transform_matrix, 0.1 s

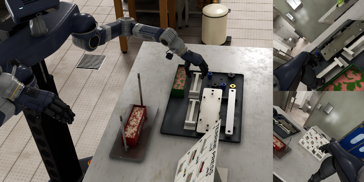R 371 -325 391, 18 8 -98, 91 38 20, 96, tips 15 -12 123, 21 106 124, 4 106 125, -13 107 122, -28 104 102. L 532 427 69, 10 2 -99, -98 -18 -10, 46, tips 15 -17 124, 21 -77 125, 4 -78 125, -13 -78 122, -28 -80 109. Base. Camera 1066 -862 1151, -44 63 -64, 86 50 -10
right matrix: -0.385 0.905 0.180 0.371 0.923 0.377 0.078 -0.325 0.003 0.197 -0.980 0.391; gripper: 0.096; thumb: 0.015 -0.012 0.123; index: 0.021 0.106 0.124; middle: 0.004 0.106 0.125; ring: -0.013 0.107 0.122; little: -0.028 0.104 0.102
left matrix: 0.179 -0.978 0.102 0.532 -0.984 -0.178 0.021 0.427 -0.002 -0.104 -0.995 0.069; gripper: 0.046; thumb: 0.015 -0.017 0.124; index: 0.021 -0.077 0.125; middle: 0.004 -0.078 0.125; ring: -0.013 -0.078 0.122; little: -0.028 -0.080 0.109
base: 0.000 0.000 0.000

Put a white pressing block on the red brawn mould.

right matrix: -0.385 0.905 0.181 0.371 0.923 0.377 0.078 -0.325 0.003 0.197 -0.980 0.391
left matrix: 0.180 -0.978 0.102 0.532 -0.984 -0.178 0.021 0.427 -0.002 -0.104 -0.995 0.059; gripper: 0.037; thumb: 0.015 -0.022 0.124; index: 0.021 -0.073 0.125; middle: 0.004 -0.073 0.125; ring: -0.013 -0.074 0.122; little: -0.028 -0.076 0.109
